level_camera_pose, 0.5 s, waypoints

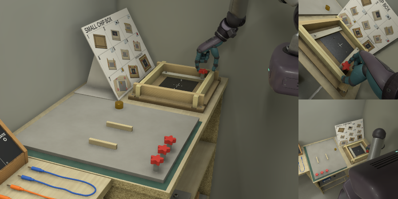R 261 553 1573, 7 100 -1, -100 7 5, 29, tips 15 17 124, 14 79 126, 7 44 74, -10 40 66, -21 39 59. Base. Camera 630, 2 41 91, 100 -4 0
R565638643507600499400507505029t500500500i500500500m500500500r500500500l500500500 B500500500

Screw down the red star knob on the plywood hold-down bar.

R564622641507600499401507507017t500511499i502488498m500500498r500500499l500500499
